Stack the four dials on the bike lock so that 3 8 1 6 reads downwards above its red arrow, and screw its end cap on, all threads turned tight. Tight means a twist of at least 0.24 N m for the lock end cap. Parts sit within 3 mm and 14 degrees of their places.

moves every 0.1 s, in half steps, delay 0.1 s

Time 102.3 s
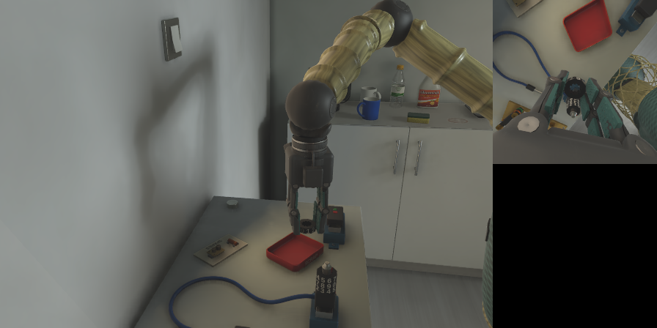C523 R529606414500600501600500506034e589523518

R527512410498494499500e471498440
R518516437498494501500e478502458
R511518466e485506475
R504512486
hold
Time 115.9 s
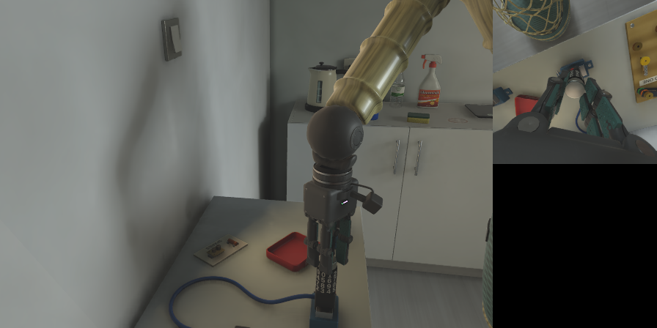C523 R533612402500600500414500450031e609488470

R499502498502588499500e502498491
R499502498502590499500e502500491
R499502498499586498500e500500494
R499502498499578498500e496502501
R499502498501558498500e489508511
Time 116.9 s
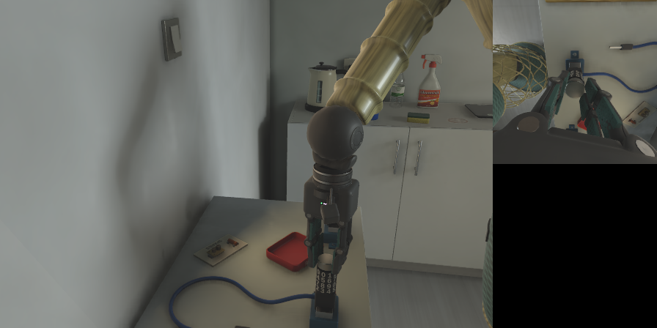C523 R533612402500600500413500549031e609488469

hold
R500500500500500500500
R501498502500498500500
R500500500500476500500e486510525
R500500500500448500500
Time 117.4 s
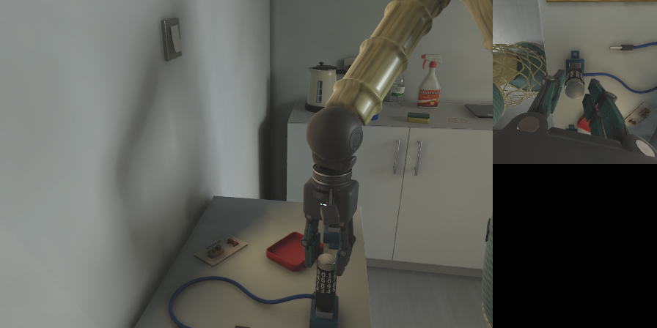C523 R533612402500600500411500546043e607489471

R501502502500418500500e464534564
R500500500500396500500
R498500501499386498500e452556580
R500500500499384498500e451562578
R500500500498384501500e455564571
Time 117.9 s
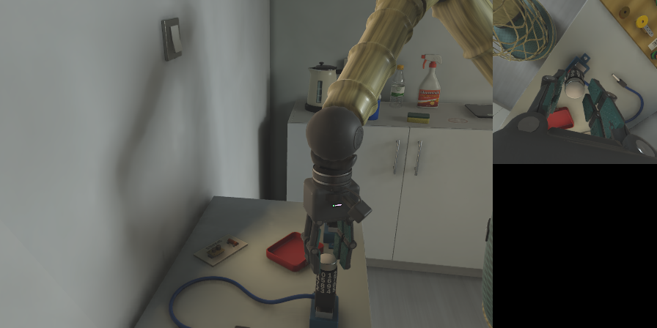C523 R533612402500600500409500459043e596502490

R500500500498384501500e457564562
R500500500500386500500e459564553
R499500498500388500500e461564546
R499502498500390500500e466564541
R502502499500390500500e468562536
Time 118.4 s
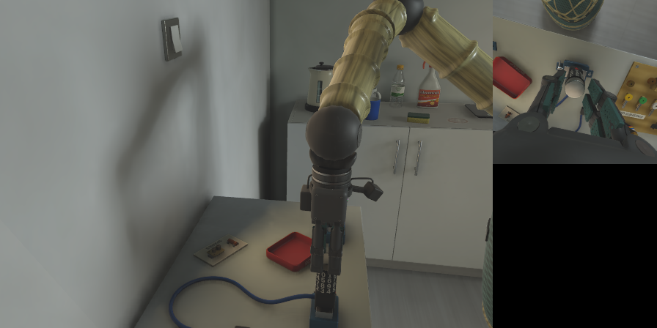C523 R533612402500600500504500400043e585520505

R502500499500390500500e471562531
R500500500500392500500
R500500500500394500500e475556523
R499500498500394500500
R500502500499394498500e476556517
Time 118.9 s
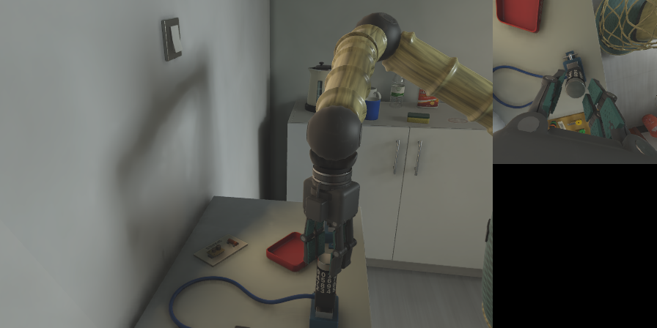C523 R533612402500600500588500453043e578535512

R500500500500394500500e478556517
R500500500500394500500e481552514
R502500499500394500500e484546509
R501500498500394500500e483546507
R499500498500396500500e485544506
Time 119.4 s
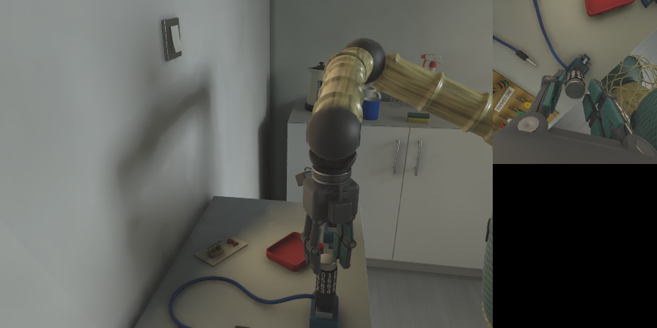C523 R533612402500600500587500550043e573549516

R500500500500398500500e487542506
R500502500500398500500e489538505
R500500500500400500500e488538503
R500500500500398500500e487540499
R500500500500398500500e490536501
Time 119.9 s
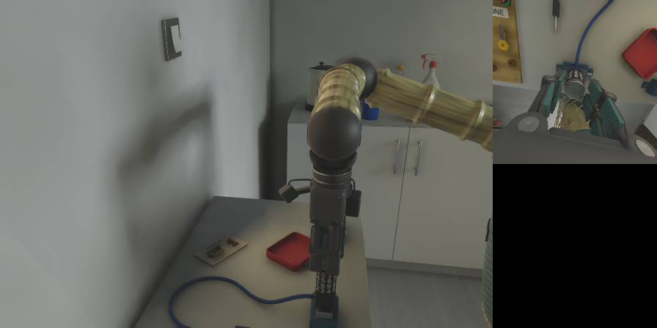C523 R533612402500600500517500599043e569561517

R500500500500400500500e492532500
R500500500500398500500e492532500
R499500498500398500500e491532498
R500500500500408500500
R502500499500422500460e496520501
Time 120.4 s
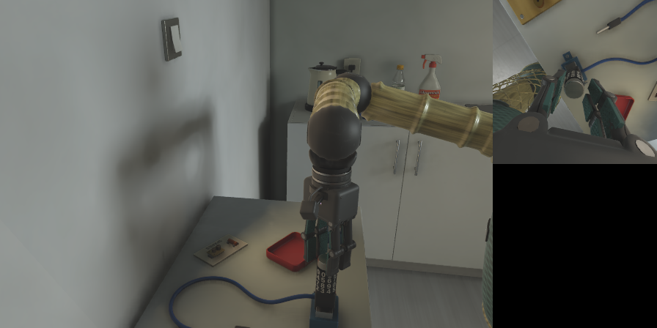C523 R533612402500600500428500570043e567569517

R502500499500448500460
R500502500500478500460
R498500501500496500468
hold
R498500501500520500500e499500498
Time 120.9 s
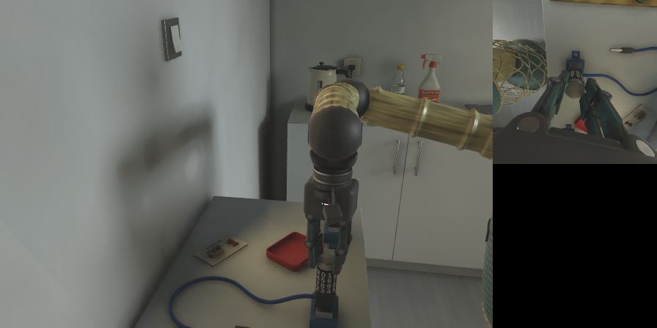C523 R533612402500600500410500544031e567571517

R498500501500548500500
R498500501500572500500e504480501
R498500501500590500500e506474500
R498500501500602500500e506472498
R498500501500604500500
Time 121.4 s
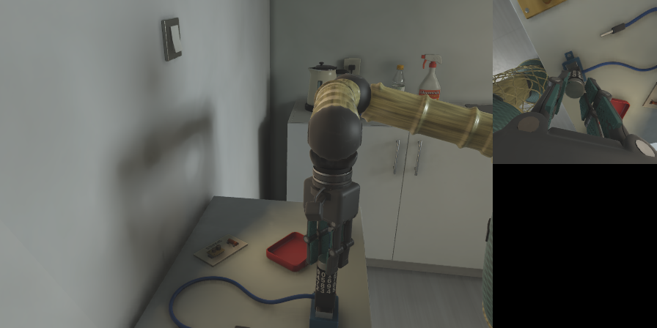C523 R533612402500600500459500591031e568566517

R500500500500604500500e510462499
R500500500500604500500e510466499
R500500500500602500500e510466497
R500500500500602500500e509466495
R499500498500602500500
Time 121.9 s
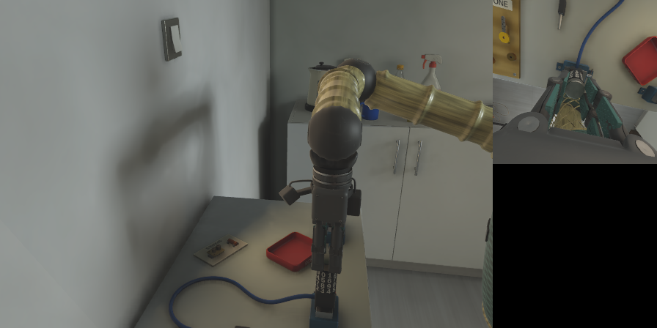C523 R533612402500600500545500589031e571556517

R499500498500602500500e512458492
R499500498500604500500e513460494
R499500498500604500500e514456492
R499500498500606500500e516452489
R499500498500606500500e517452487
